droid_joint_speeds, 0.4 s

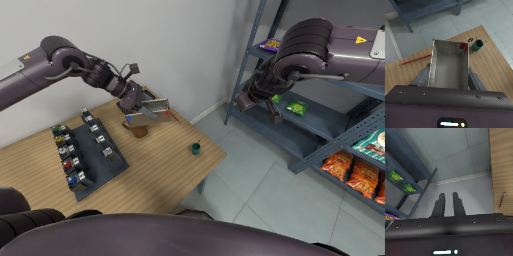R joints 129 40 -112 116 -72 -1 133, 533 -145 205, 50 0 -86, -45 85 -26, 16. L joints 106 72 -95 108 -64 28 -115, 501 215 181, 19 -58 -79, -95 -32 0, 70. Torso joints 656. Base. Head 7 51. Camera 132 12 541, 62 7 -78, 12 -99 0

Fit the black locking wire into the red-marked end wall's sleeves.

[0.00, 0.01, 0.00, 0.01, 0.00, 0.00, 0.00, 0.85, 0.00, 0.00, 0.00, 0.01, 0.00, 0.00, 0.01, 0.46, 0.000, 0.029, 0.088, -0.175, 0.00, 0.00]
